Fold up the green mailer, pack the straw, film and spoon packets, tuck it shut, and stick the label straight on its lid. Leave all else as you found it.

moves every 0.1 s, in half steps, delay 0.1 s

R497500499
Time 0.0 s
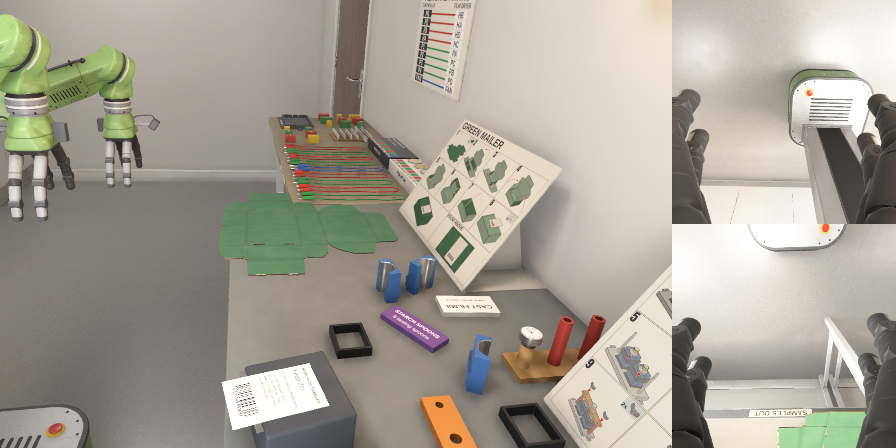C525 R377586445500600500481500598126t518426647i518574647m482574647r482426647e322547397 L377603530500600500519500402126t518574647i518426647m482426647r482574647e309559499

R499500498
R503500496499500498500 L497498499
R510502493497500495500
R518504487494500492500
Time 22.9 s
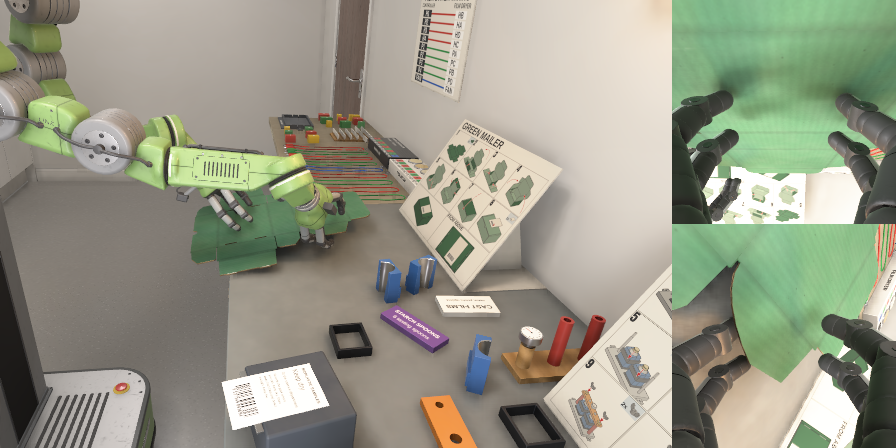C525 R505613494533566567527425561060t518462647i518538647m482538647r482462647e407559446 L452619515564576511483500599080t518548646i518453646m482452647r482548647e341582538

R482472513522500480500 Li500499501
R475464517526498476500 L496516502
R473462518527496473500t500503500
R471466514526492471500 Lt501498500i500497501
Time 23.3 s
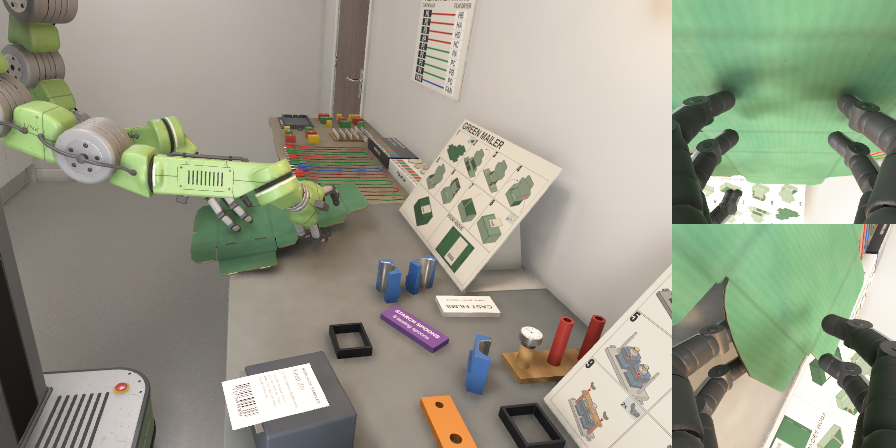C525 R501608496539554575518416551062t518459647i518538647m482538647r482462647e401564445 L452619514564576510483501599080t518549646i518454646m482452647r482548647e341582538

R471468510523488471500t500504500 Lt501498501
R470468503519486471500t501505500 Lt501497501
R467470501514482471500 Li500496502
R464476500513480471500t501506500
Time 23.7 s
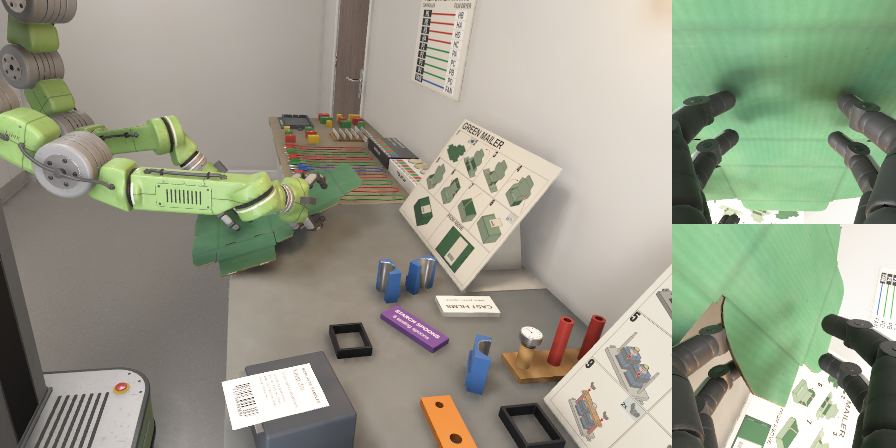C525 R495600497542531585493407537062t518460647i518538647m482538647r482462647e392570443 L452619514564576511483501599080t518550646i518454646m482452647r482548647e342582538

R463478498512480470500 Lt501496501i500495502
R462482499508480471500
R462486499504478471500 Lt501495500i500494501
R460490500501478470500 Li500494501
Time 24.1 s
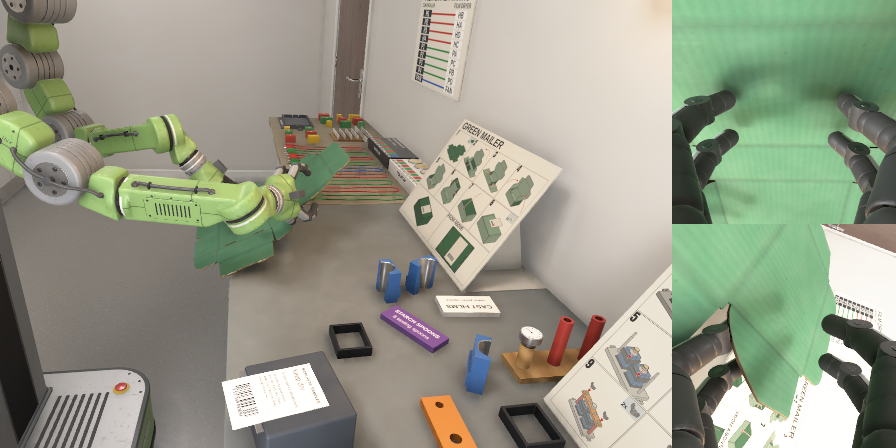C525 R487594496534517592468410529060t518462647i518538647m482538647r482462647e390572441 L451618514564576510483501599079t518549647i518454647m482452647r482548647e342581538

R459494498498478470500 Li500494501
R459496498497480470500 Li500494501
R459494498496480469500
R459496498494480470500 Li500493501
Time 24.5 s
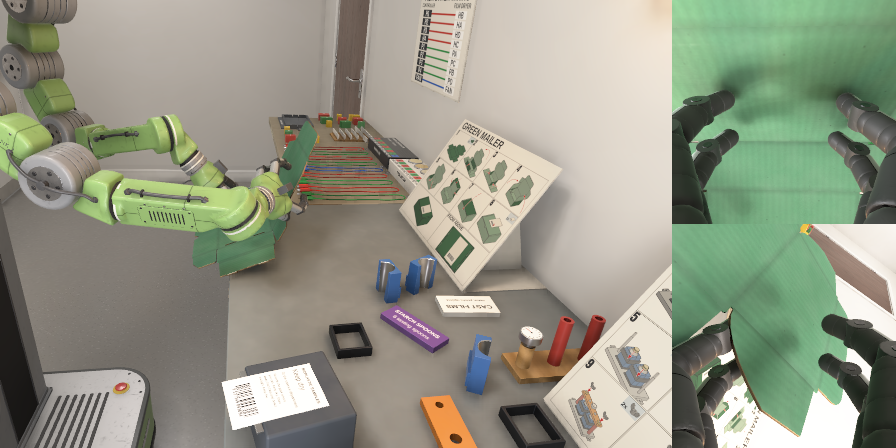C525 R479592495524512596445420524060t519462647i518538647m482538647r482462647e388574440 L451619514564576510484501599079t519549646i518453647m482452647r482548647e342582538

R459498498491482469500
R459502498493484468500t500503499
R457504499492486466500 Lt500495501
R456508497494488465500
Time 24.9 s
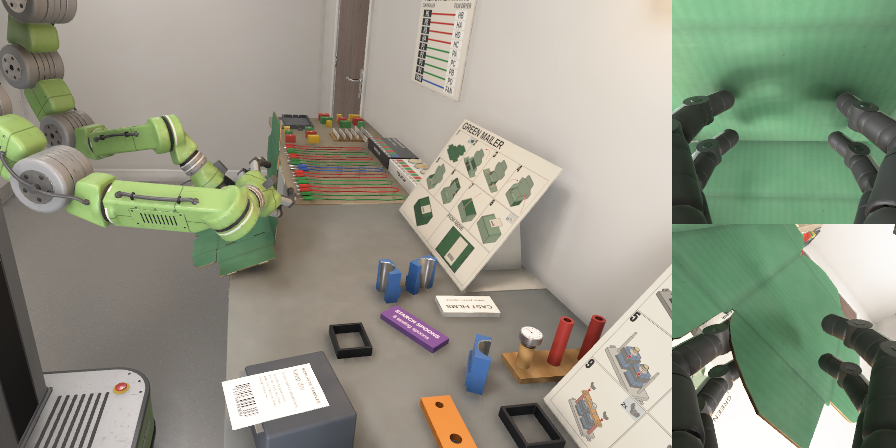C525 R470591494516512598425437520060t519462647i518538647m482538647r482462647e384576440 L451619514564576510484501599080t519548646i518453647m482452647r482548647e342582538

R455508495496492464500
R455512495496492464500 Li500493501
R456514497496494464500t500504500
R458518496494494465500 Li500493500
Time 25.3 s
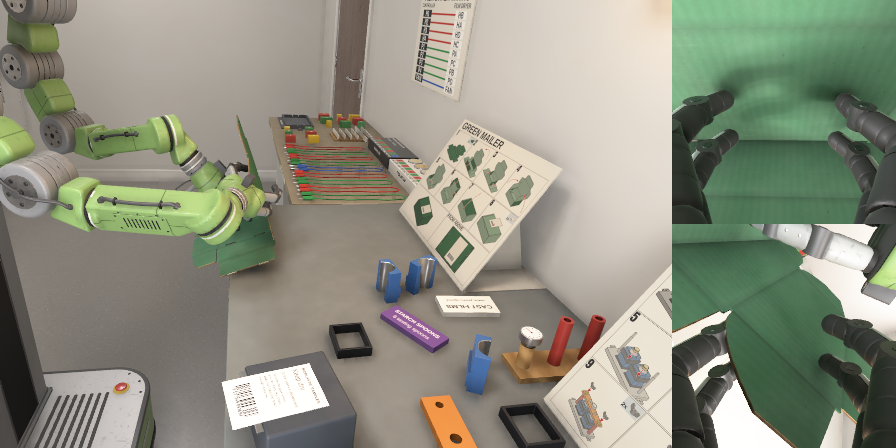C525 R462593493514512598412457518060t519462646i518538647m482538647r482462647e378578440 L451619515564576510483501599079t518548647i518453647m482452647r482548647e342582538

R457524494494496465500 Li500493500
R452528493496496464500 Lt501498500
R450532494495496467500 L497512499502500499500
R464522495496498479500t500502500 Lt501499500
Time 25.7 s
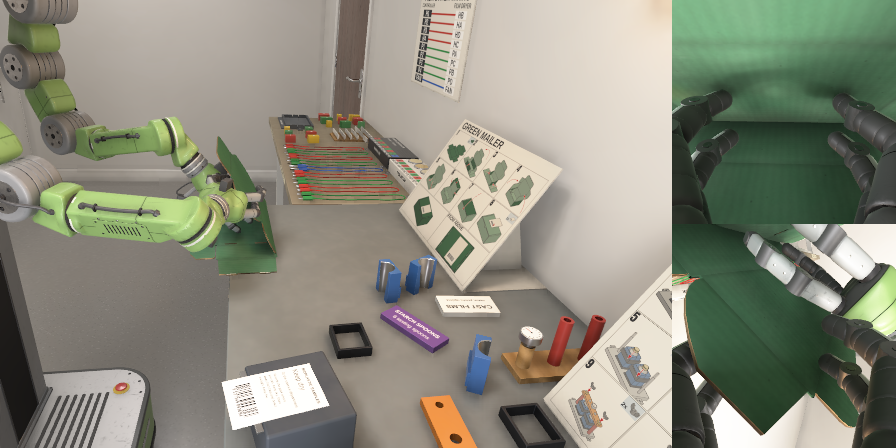C525 R454597492514512598403482516058t518463646i518538647m482538647r482462647e369581441 L452620515564576510483501599079t518546647i518451647m482452647r482548647e341582538

hold
Rt500502500 Lt501500500i500495500
hold
R503500501500500504500
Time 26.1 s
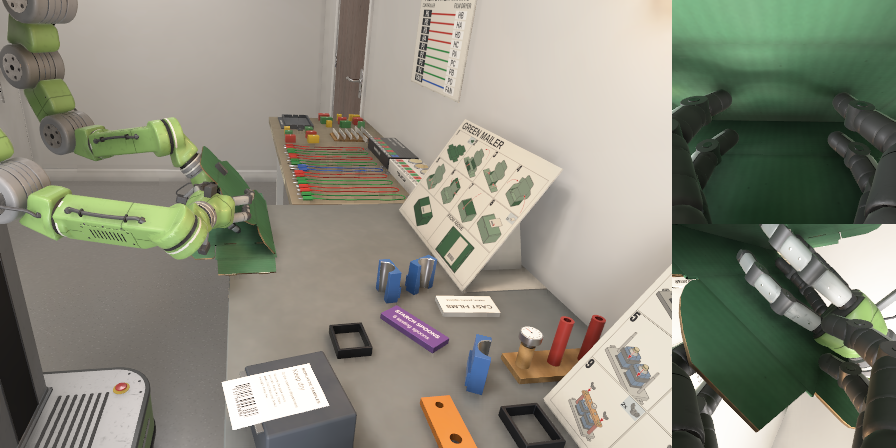C525 R449600492514512598402491515060t518462647i518538647m482538647r482462647e365582441 L452620515564576510484500599079t519546647i518451647m482452647r482548647e341582538

R521488498502500517500 Lt501501500
R542478495504498531500 Li500496500
R558470487506498539500e570474488 Lt500501500
R560472477506500539500 Lt500501499e500506500
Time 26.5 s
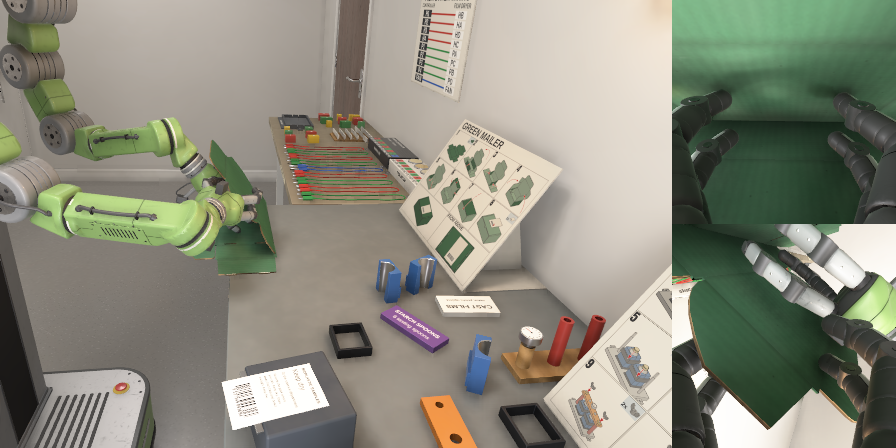C525 R454597491511512599404477514058t518464647i518538647m482538647r482462647e370581441 L452620515564576510484500599080t519546647i518451647m482452647r482548647e341582538

R556476455504502536500e565474479 Lt500502499
R547484437503504532500t500500499e556474474 Li500496500e502512499
R531488440496512529500
R510498462490520529500t500499500 Lt501501500i500497500
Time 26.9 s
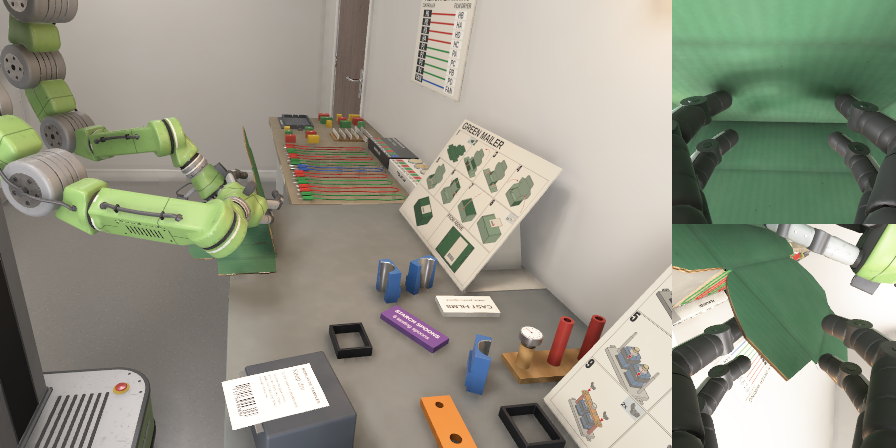C525 R466593480511513598414452516058t518464646i518538647m482538647r482462647e385575436 L452620514564576510484501599080t518548646i518451646m482452647r482548647e341583538

R495498485487524529500 L496512502
R487500500486526529500t500499501
R482502509485526528500t500499500 Lt501501501
R481502512484526526500
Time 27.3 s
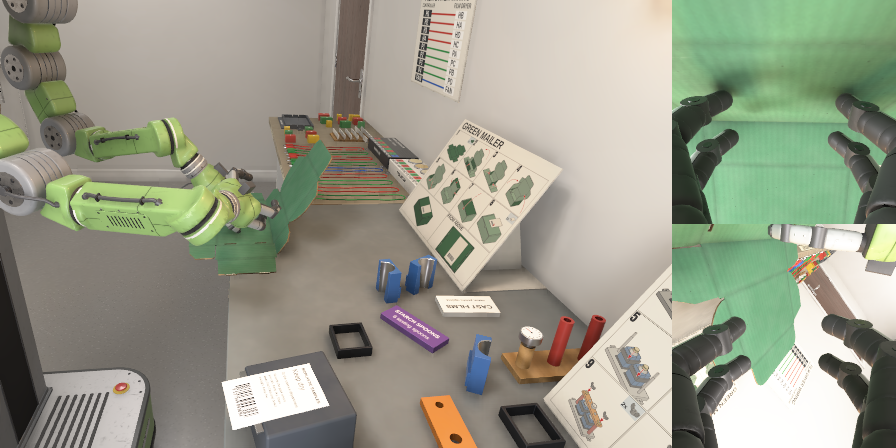C525 R465593478523525594428439534059t518463647i518538647m482538647r482462647e378576437 L452620514564576510484501599080t519548646i518451646m482452647r482548647e341583538

R480502514484526526500
R480502514484526526500 Li500497501
R479502517486526525500
R479502517486526525500
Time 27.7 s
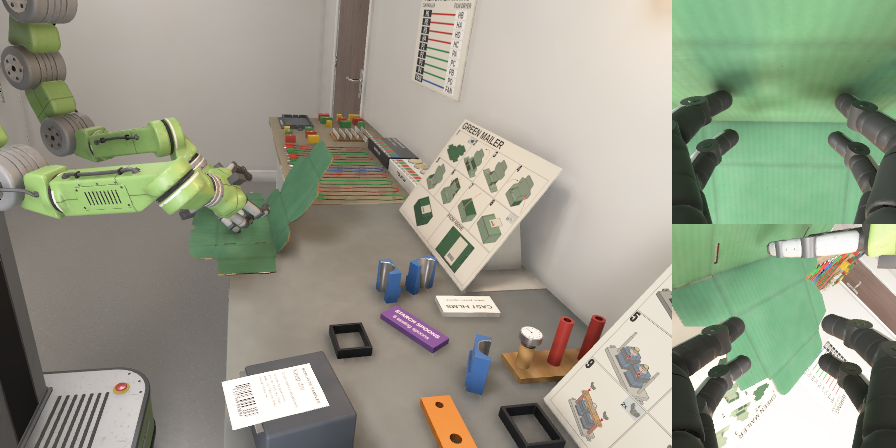C525 R461594481535543584451432555060t518462646i518538647m482538647r482462647e364575441 L452620514564576511483500599080t519548647i518451646m482452647r482548647e341583538

R479504517484526526500 Li500497501
R480504514484526526500 Lt500502500
R482502513484526526500
R483502515485526528500 Li500498500
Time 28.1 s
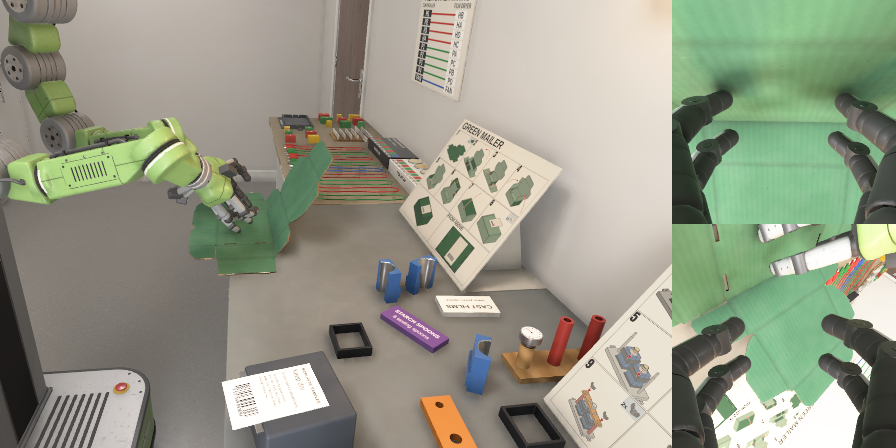C525 R457595483540558571475433570060t518462646i518538647m482538647r482462647e357573443 L452620514564576510484501599080t518548647i518452647m482452647r482548647e341583538

R482504518485526528500
R481504516484526526500 L499510503
R481504516486526525500 L499498503501500506500
R481504516487528524500 L501488506501500511500
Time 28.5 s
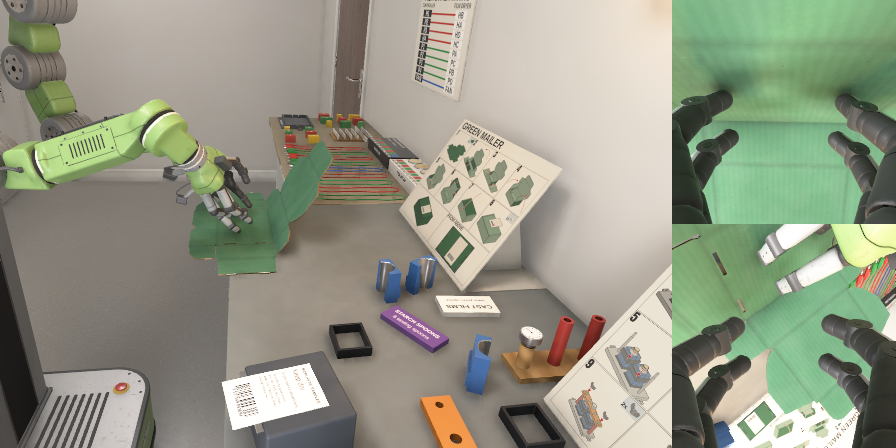C525 R454596486540571557498438578060t518462646i518538647m482538647r482462647e355571443 L452620515564576510483501599081t518548647i518451647m482452647r482548647e341583538

R479508517488530526500 L505484511498498519500
R478508515490532525500 L507488514496498529500t500499500i500501500
R478510513493532521500 L507494514495498534500i500502500
R478512513495534518500 L510496515494498537500
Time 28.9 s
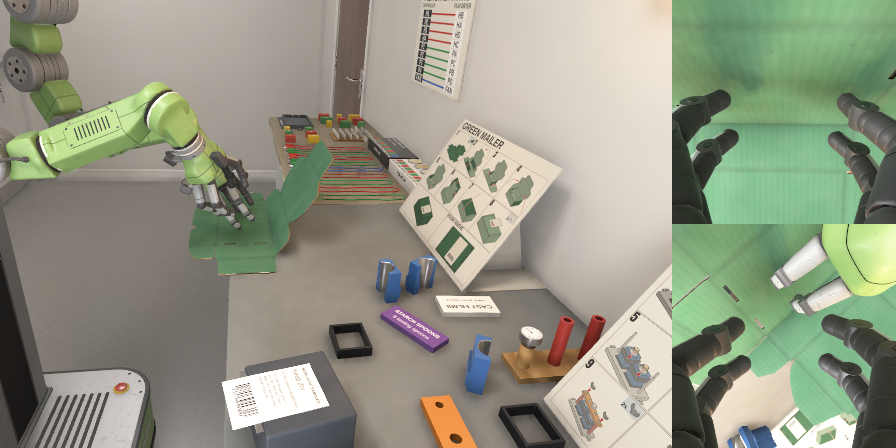C525 R450598488538582543526446580060t518462646i518538647m482538647r482462647e355568443 L453618517551585509482500598083t519549647i518450647m482452647r482548647e348581536

R477516512497536517500 L510498515494498537500
R477516512498538514500 L508500516494498537500
R477518512501538511500 L508500516494498537500
R477518512503538510500 L510500515493498535500
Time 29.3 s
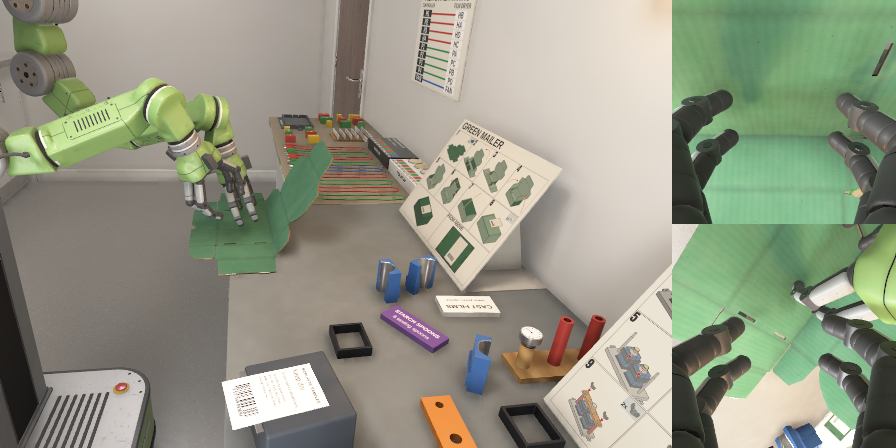C525 R445602491538587530554452570060t518462646i518538647m482538647r482462647e353567442 L454619520525597505481500598081t519548647i518451647m482452647r482548647e365574534

R476518510504540509500 L510502515495498534500
R476520510504540509500 L508504516495498534500
R476520510503540510500 L505510511496500524500
R476520510503538510500 L502518508498500514500
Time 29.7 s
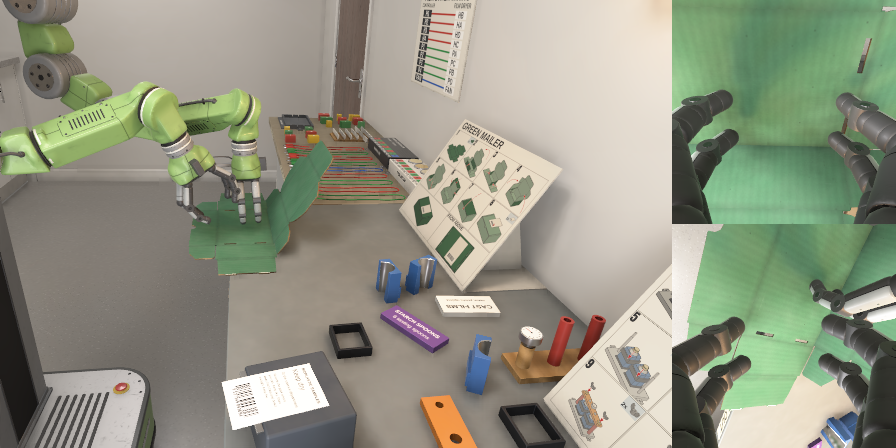C525 R441606492539589521574455550060t518462646i518538647m482538647r482462647e351566441 L456620523503600501480500598081t519548647i518452647m482452647r482548647e378567534

R471522510504538507500 L497524504
R464524509503538505500 L498522501
R447536506503538501500 L497514499
R437550504504534494500e465518461 Lm500499500e500502500
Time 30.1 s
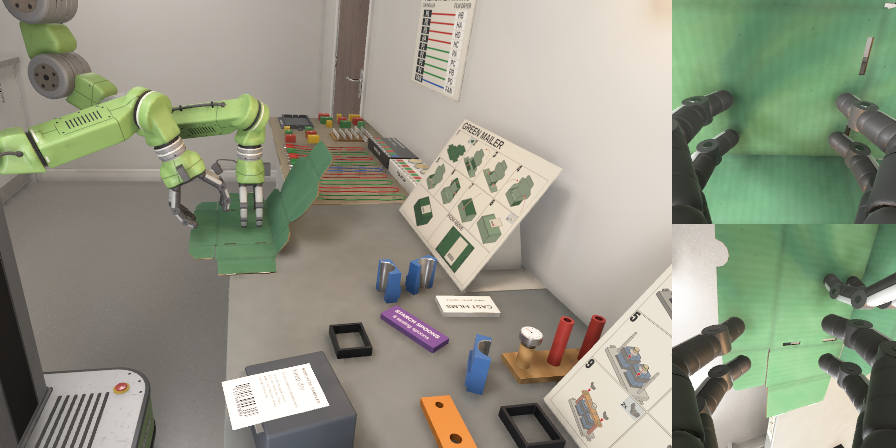C525 R433612494541591512586458527060t518462646i518538647m482538647r482462647e348566439 L456623523501600500480500598080t519548647i518452646m482453647r482548647e379567534

R453566501507522483500e461528452 Le497500499
R482570500508508476500 L496514502
R517548503505500479500 Lr500499500
R542512508 Lm500498500
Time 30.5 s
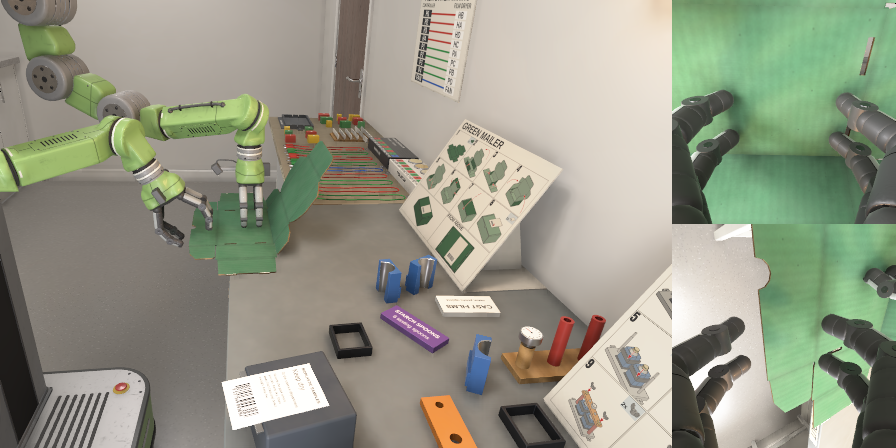C525 R429624494553584511582446517060t518462646i518538647m482538647r482462647e343571431 L456623523501600500480500598080t519548647i518452646m482453647r482548647e379566534

R540476509
R523450506
R518438505 Lm500498500
R523436506t500502500i500498500m500498500r500502500
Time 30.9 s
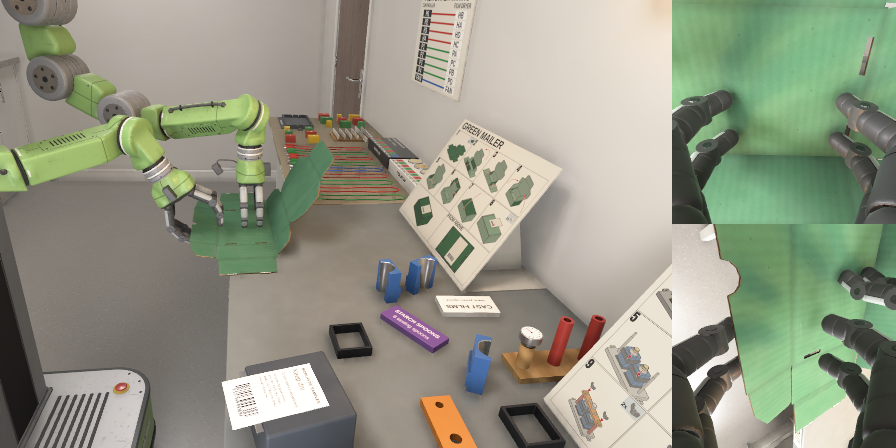C525 R435617495554583512582445517064t518458647i518538647m482538647r482461647e345570435 L456623523501600500480501598081t519549647i518452646m482452647r482548646e379566534

R536442509t500506500i500493499m500493499r500508499 Lm500499500
R548452512t500511499i500486498m500486498r500516498 Lt500499500i500500501m500501500
R558466514t500514498i500483497m500483497r500522496
R563480514t500508498i500492498m500492498r500515497
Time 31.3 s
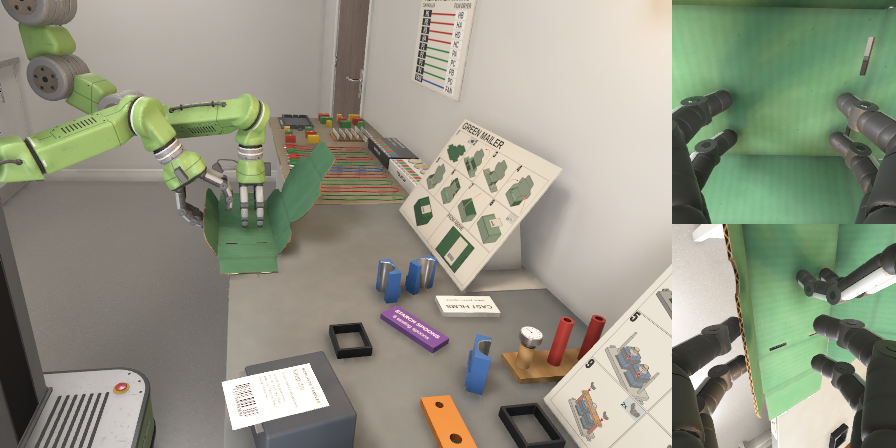C525 R442609496554583512582445517049t518463646i518528645m482528645r482464647e349569439 L456623523501600500479500598081t519549647i518452646m482451647r482548646e380566534

R563498514t500508499i500495499m500495499r500513498
R558510514t500505500i500499501m500499501r500507500 Lr500499501
R536510509t500503501i500502502m500502502r500505500
R515502504t500499501i500503502m500503502r500503500 Li500502501
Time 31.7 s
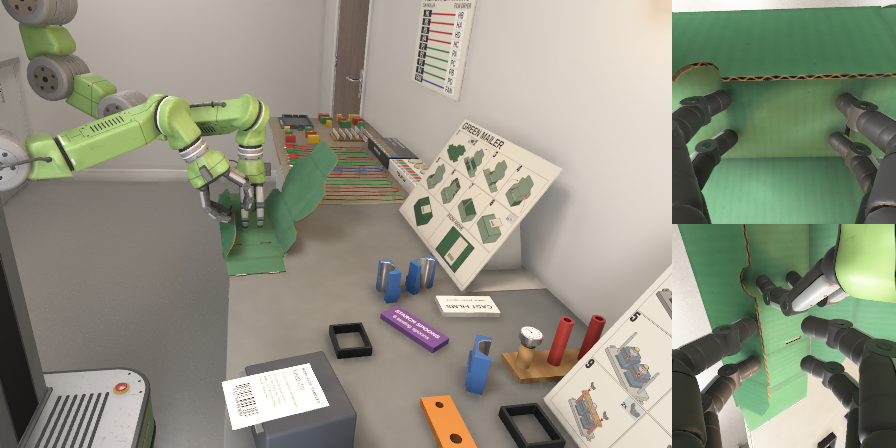C525 R454609499554584512582445517034t518472646i518522645m482522645r482472646e359570447 L456623523501600500479500598081t519548647i518451646m482452647r482548646e379566534

Rt500501501i500501501m500501501r500505500
Rt500493500i500512500m500512500r500493500
Rt500503500i500499500m500499500r500506500 Li500503501
R489486496497492508500t500510498i500488497m500488497r500515497
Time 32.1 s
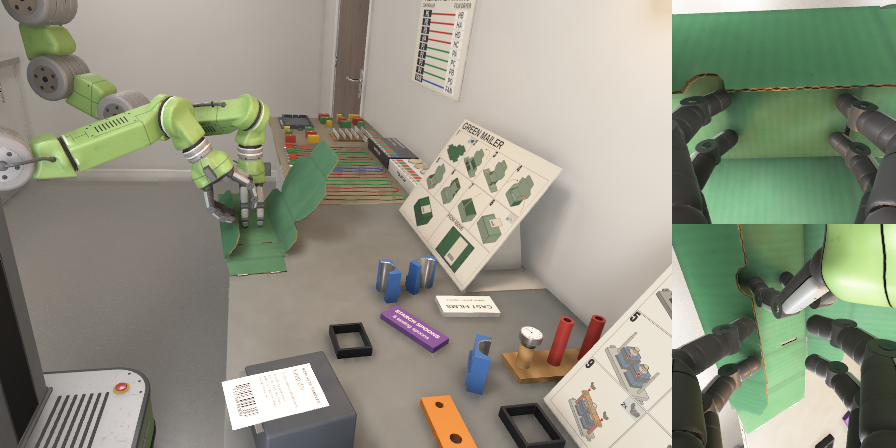C525 R455609499554583512582445517044t518468646i518528646m482529646r482470646e360570447 L456623523501600500479500598081t519548647i518451646m482452647r482548647e379566534

R479468493495482518500t500512497i500483496m500483496r500517496
R473458486494472519500t500509498i500487497m500487497r500515496
R473466482495466516500t500507499i500490498m500490498r500510498 Li500504501
R474478475496462511500t500495503i500506504m500506504r500494504
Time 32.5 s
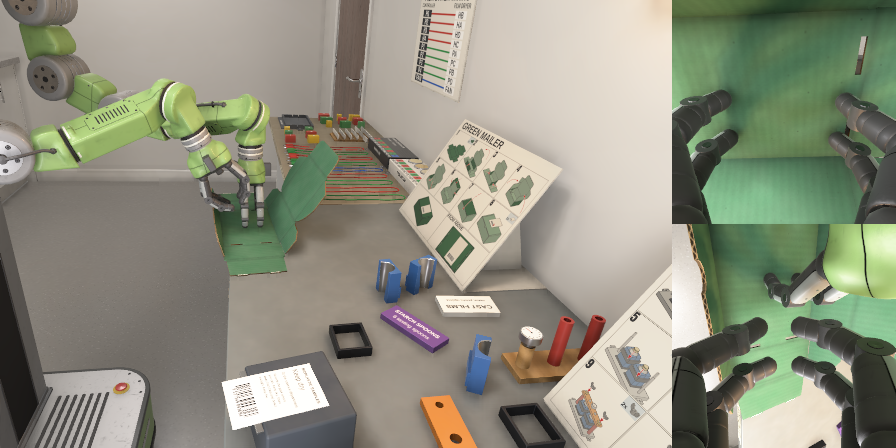C525 R450603497542589517583455533013t518482644i518511643m482511643r482488643e360566447 L456623523501600500479500598081t519548647i518451647m482452647r482548647e379566534

R477488471498462505500t500499503i500503504m500503504r500497504
R479494470498462501500t500501502i500502503m500502503r500499503
R480496472500462500500t500505500 Li500504501
R485498478500470500500t500506500m500498500
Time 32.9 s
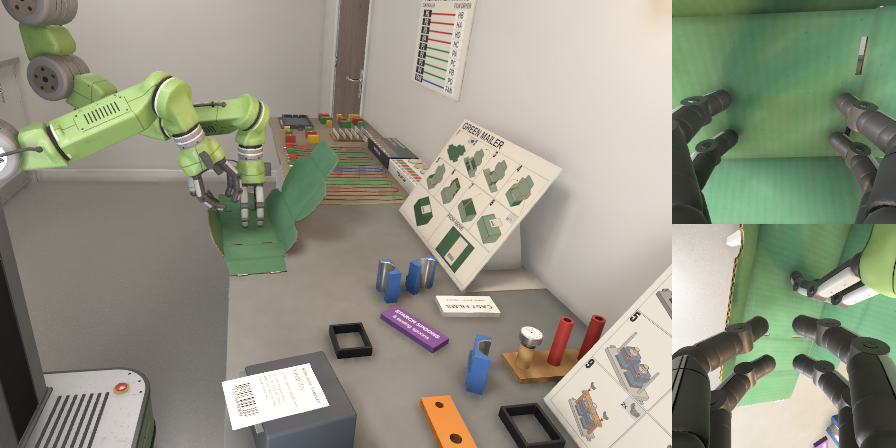C525 R445601491535590527572456554016t518482647i518514647m482514647r482486647e356566444 L456623523501600500479500598081t519548647i518451647m482452647r482548647e379566534

Rt500507498i500491497m500491497r500509497 Li500505501
Rt500515493i500478489m500478489r500523489
Rt500501500i500501500m500501500r500499500
R498498501500500500500m500507503 L498500501500500500500
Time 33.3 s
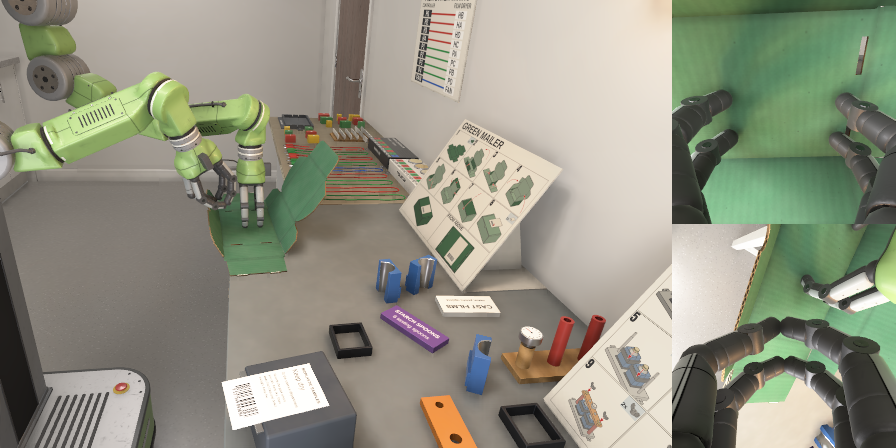C525 R445601490533590529568456559000t518491644i518504643m482506644r482494644e356566444 L456623523501600500479500598081t519548647i518451647m482452647r482548647e379566534

Ri500509504 Lr500498501
Rt500498501 Lr500498500
Li500501500r500499500
hold
Li500500499
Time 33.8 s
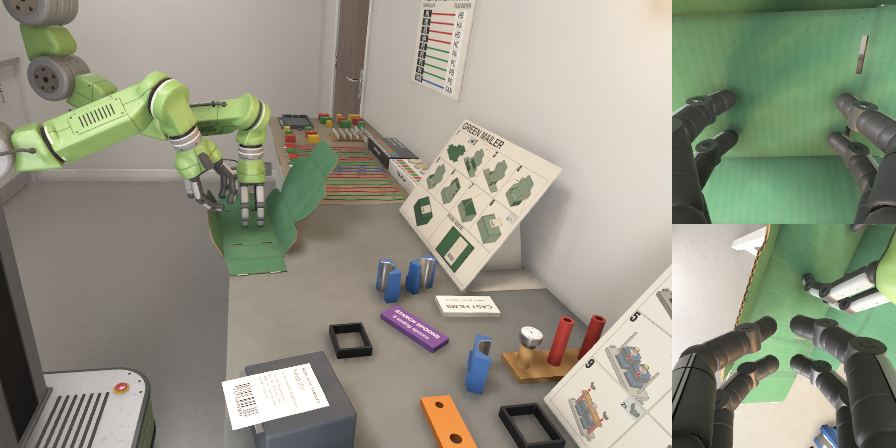C525 R445601490533590529568456559010t518487646i518513647m482513646r482487646e356566444 L456623523501600500479501598078t519548647i518454647m482452647r482547647e379566534

Re505512502 Le500498500
Re508522503 Li500499500r500501500e500496500
R498502496500494500500 L498504501i500498500
R494502487500482500500 L496512502i500498500
R488504477502472499500 L496520502501502502500i500497500
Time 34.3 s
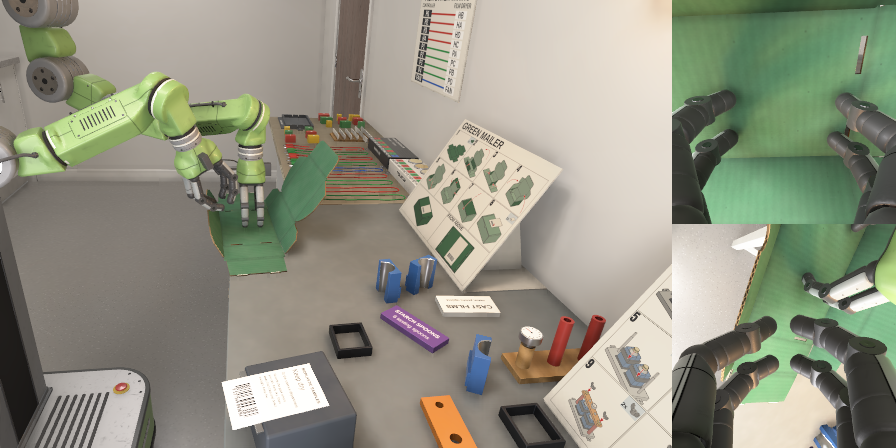C525 R444601490532590530566456561010t518487646i518513647m482513646r482487646e356568444 L456623523501600500479500598078t519548647i518454647m482452647r482547647e379566534

R483504470503464501500 L496520502r500502500
R483506466502462504500
R485506465502462504500 Li500497501
R485506465504462504500
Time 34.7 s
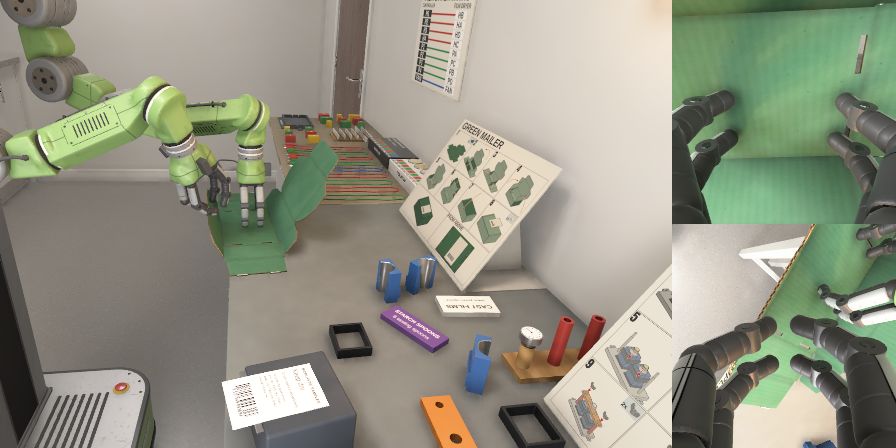C525 R441602483523590538550456575010t518487646i518513647m482513646r482487646e355568443 L456623523501600500480500598078t519548647i518454646m482452646r482547646e380565534

R484508463505462506500 Li500496501
R485510461505462506500 Lr500503501
R501500502500500500500 L501500502500500500500
R507496519 Li500495501
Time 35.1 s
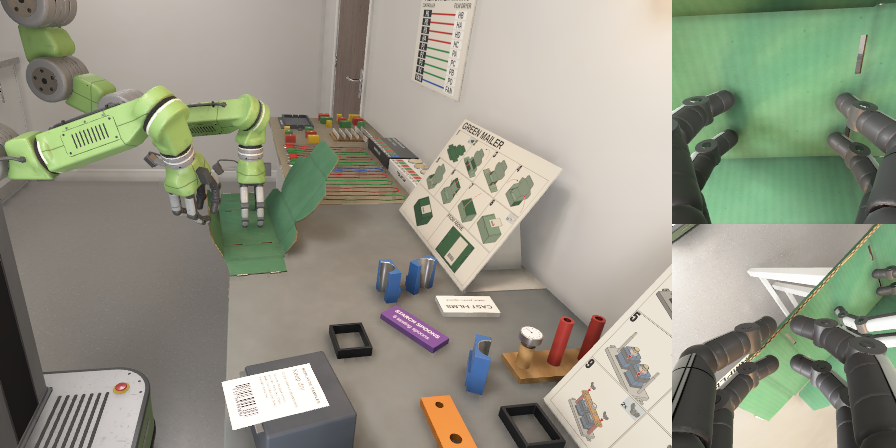C525 R437603477510589545532454583010t518487646i518513647m482513646r482487646e357567443 L456623523501600500480500598078t519548647i518453646m482452646r482547646e380565534

hold
Li500499500
L497502499i500501500
Li500501500
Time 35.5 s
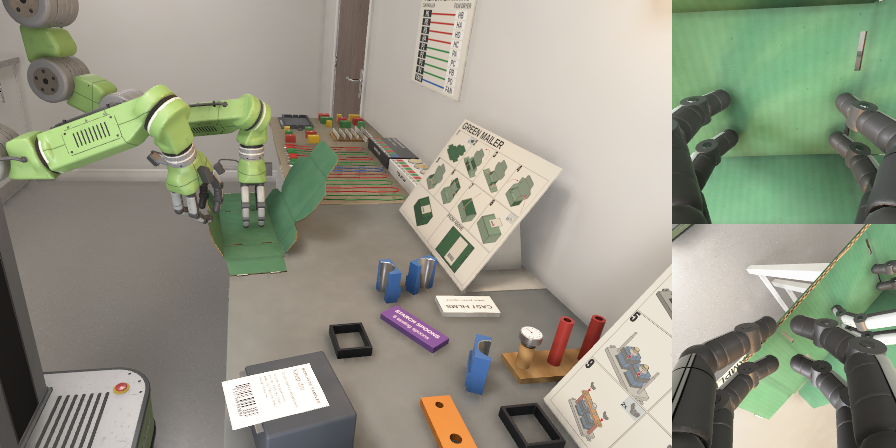C525 R439603479514589544537454581010t518487646i518513647m482513646r482487646e356567443 L457623524501600500480500598082t519548647i518450647m482452647r482548647e380565534

B496500500
Li500501500 B488500501
B482500502
B485500502
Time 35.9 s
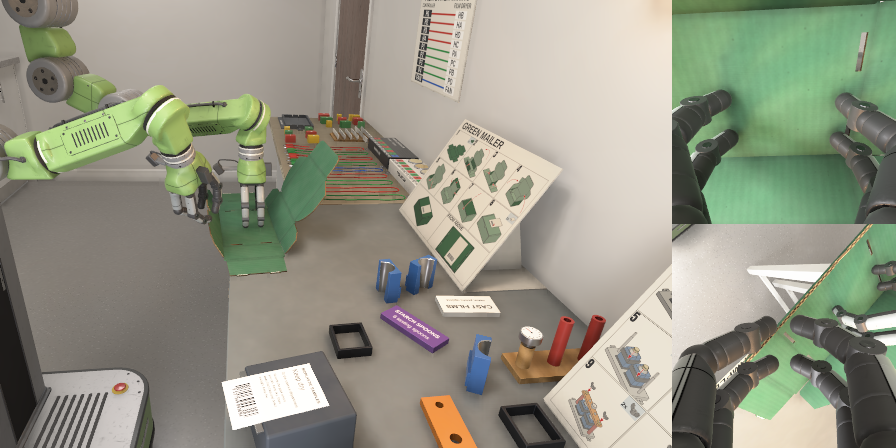C525 R437603479514589544537455581010t518487646i518513647m482513646r482487646e352567442 L455623523501600500480500598081t519548647i518451647m482452647r482550647e376565533

Li500502500r500499500
hold
Li500501500r500498500
hold
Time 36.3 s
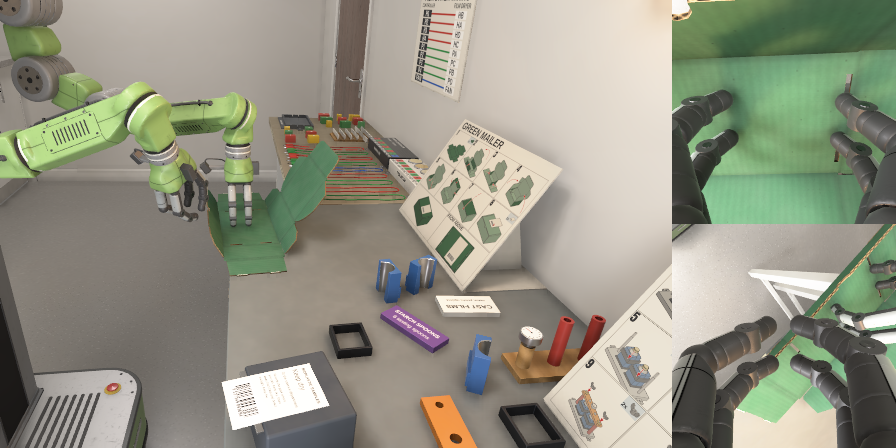C525 R432602478514589544537454581010t518487646i518513647m482513646r482487646e350567442 L450623523502600500480500598080t519548647i518452647m482452647r482549647e374565533

hold
hold
hold
Lr500499500
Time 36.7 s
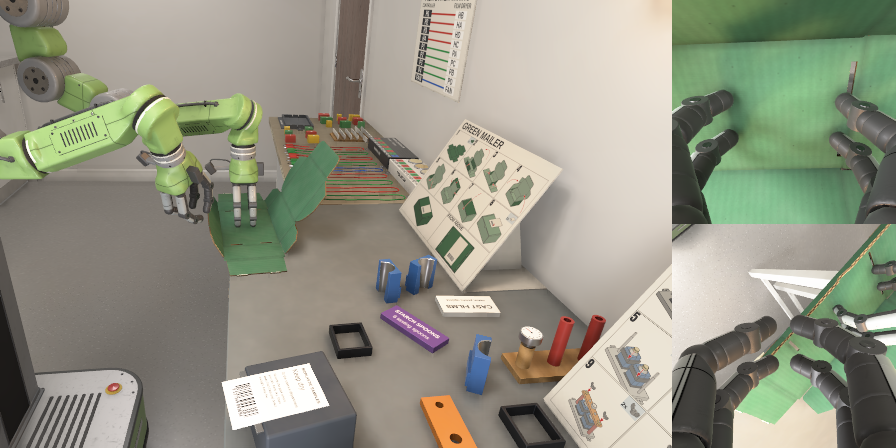C525 R433603478514589544537454581010t518487646i518513647m482513646r482487646e350567442 L451623523501600500479500598080t519548647i518452646m482452647r482549647e374565533

Lr500499500
hold
L504498500500498500500
L523496502500492500500
